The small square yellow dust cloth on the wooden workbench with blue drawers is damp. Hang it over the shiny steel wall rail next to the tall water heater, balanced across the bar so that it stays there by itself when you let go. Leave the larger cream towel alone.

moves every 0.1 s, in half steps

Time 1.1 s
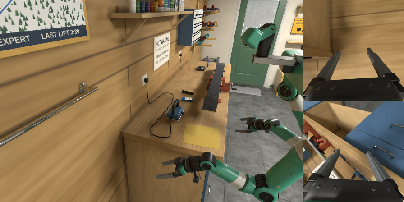C526 R650678520470554579449560439080e691645415 L509679423423554533461500408080e611659379

hold
R500494500 L500494500
R500482500e500482500 L500482500e500482500
R500464500e500464500 L500464500e500464500
R500446500e500450500 L500446500e500448500
R500436500e500446500 L500438500e500444500
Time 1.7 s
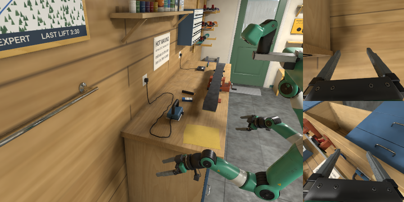C526 R650673520470554579449560439080e691640415 L509674423423554533461500408080e611654379

R500436500e500444500 L500436500e500444500
R500440500e500444500 L500440500e500444500
R500446500e500444500 L500444500e500444500
R500454500e500444500 L500454500e502446500
R500472500e500458500 L500470500e502460499
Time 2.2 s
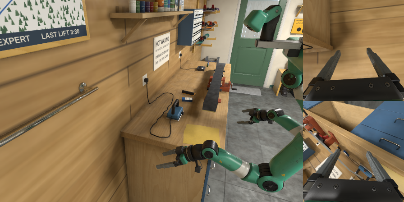C526 R650661520470554579449560439080e691629415 L509661423423554533461500408080e611643379

hold
hold
R500498500
hold
hold
L500500500 B502501497
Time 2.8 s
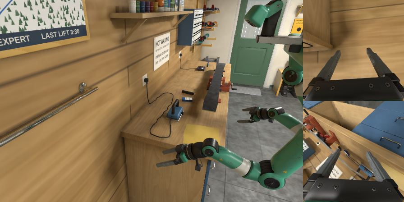C526 R650660520470554578449560439080e691626415 L509660423423554533461500408080e611640379

B510504487
B522510471
B535515455
B545518443
B550520436
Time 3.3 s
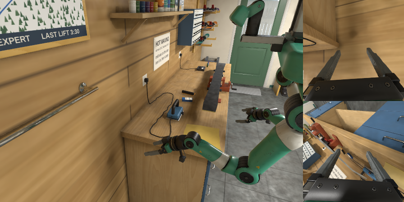C526 R648660520480554582442560445080e676626411 L496660441427554542450500414080e592640385

B552520433
B550519436
B543517444
B533514456
B521509471
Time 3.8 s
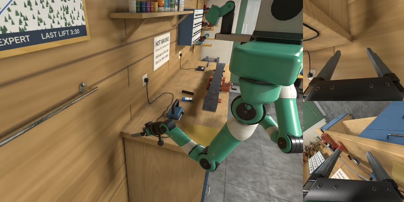C526 R645659521499554584431560460080e648626408 L478660479439554558431500427080e560640402

B509504488
hold
hold
hold
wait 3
L497496497499500506500
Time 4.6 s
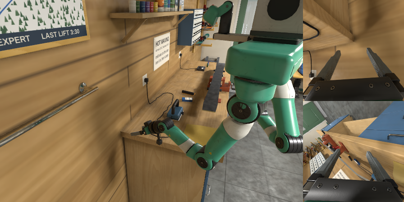C526 R645659521500554584430560461080e645626408 L478660481440554559430500428080e558640403

L489488495497500514500
L481476492494500527500
L476460488491500541500
L475446484485500554500
L477428482483502566500
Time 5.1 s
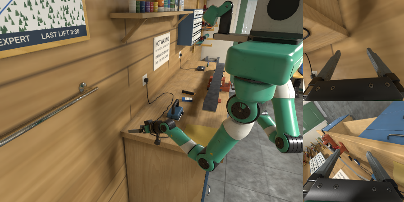C526 R645659521500554584430560461080e645626408 L475655479431546557431486429080e559641402

L485408486478504577500
L500390492473508590500
L524376502469512600500
L554366515464518611500
L588364529458522618500
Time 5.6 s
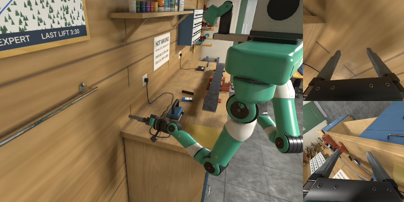C526 R645659521500554584430560461080e645626408 L475632477418504557456432441080e565642398

L625374543453528623500
L662394556448534628500
L692426565444540629500
L716464568440544628500
L729508565436548627500
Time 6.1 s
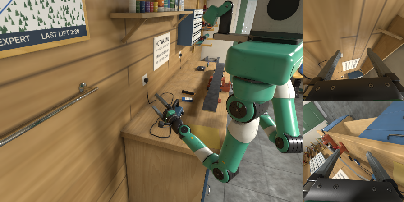C526 R645659521500554584430560461080e645626408 L508612488449467580524406476080e573644390

L734554554433552622500
L723598537432554618500
L706632515430554609500
L679654490429552601500
L649666467432550591500
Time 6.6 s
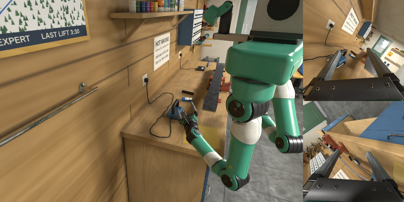C526 R645659521500554584430560461080e645626408 L549627495499487599581442494080e579644380

L617668447434546581500
L587660434438542572500
L562644428443538561500
L541622429449532550500
L526598434458526540500
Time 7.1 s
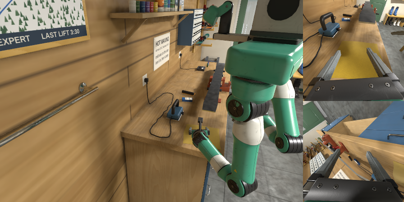C526 R645659521500554584430560461080e645626408 L571661483523541589597489480080e582643373

L515572446469518530500
L507548461477512519500
L503528478487506511500
hold
hold
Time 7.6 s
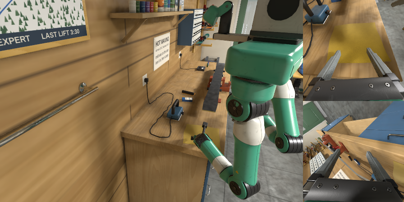C526 R645659521500554584430560461080e645626408 L572672475523557579596500472080e582642371

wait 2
L500500500
L502504500
L504508499
L504512499
L504514499
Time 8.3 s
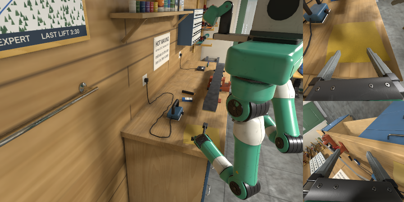C526 R645659521500554584430560461080e645626408 L573673475523557579596500472080e582642371

L504514501
L504516501
L502514500
L500516500
L500516500
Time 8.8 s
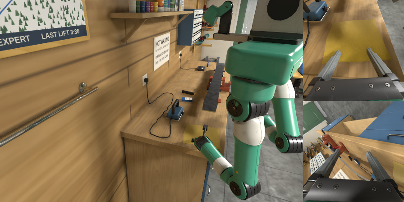C526 R645659521500554584430560461080e645626408 L573676475523557579596500472080e582642370

L500516500
L500514500
L500514498
L500500500
hold
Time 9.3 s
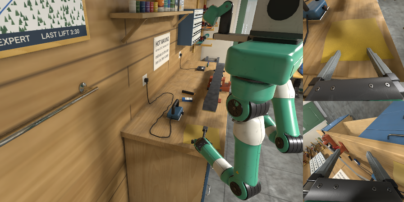C526 R645659521500554584430560461080e645626408 L573678475523556579596500472080e582642370

hold
hold
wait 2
L500502498498500500494
L500504498498500500490
L500504498498500500490
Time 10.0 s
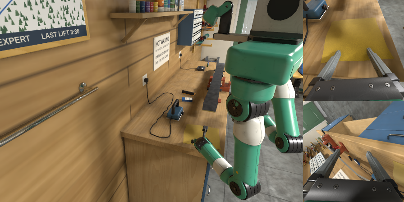C526 R645659521500554584430560461080e645626408 L573678475523557579596500472073e582642370

L502504499498500500490
L502504499498500501490
L502504499498500501490
L500504498498500500490
L500504498498500500490
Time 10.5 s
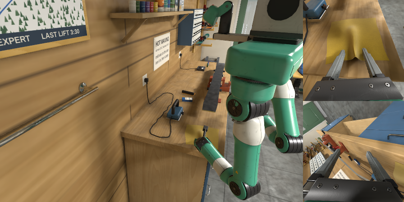C526 R645659521500554584430560461080e645626408 L574678475522558579596500473051e582642370

L500504500498500500490
L500504498498500501490
L500504498498500501490
L500504498498502500490
L500504498498502500490
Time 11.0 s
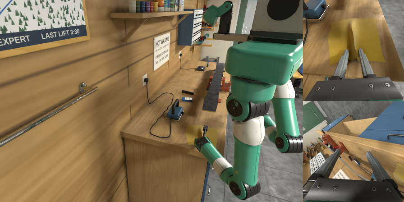C526 R645659521500554584430560461080e645626408 L573678475522558578596500472030e582642370

L500506500498500500490
L500506500498500501490
L500506500498500501490
L500506498498500501494
L500506498498500500495
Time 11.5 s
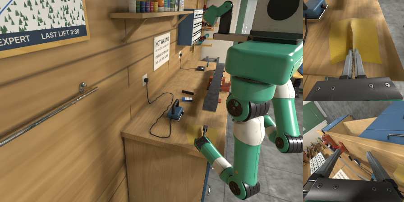C526 R645659521500554584430560461080e645626408 L574678475523559578596500472003e582642371

hold
hold
hold
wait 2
L506474512500502502500
L511440525
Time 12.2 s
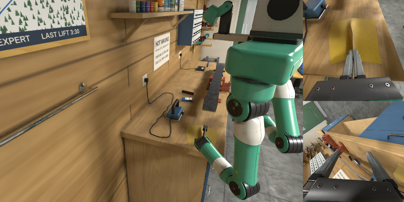C526 R645660521500554584430560461080e645626408 L574677475523559578596500472003e582642371

L513400540503502503500
L510382545504498499500
L494378552502496490500
L473382555498494481500
L443390550497492477500
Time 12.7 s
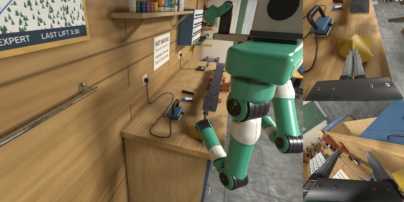C526 R645659521500554584430560461080e645626408 L575657483523557579596499473003e576644384

L420396537499492477500
L401402518505490481500
L392406504508490483500
L389408491509490488500
L388410480510492492500
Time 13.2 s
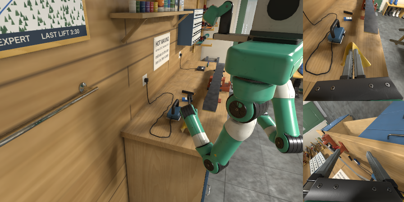C526 R645659521500554584430560461080e645626408 L555634489526551582596484479003e564642401

L388414470511492498500
L388416462512490503500
L392418452511490505500
L393418447510488509500
L395418441510488510500
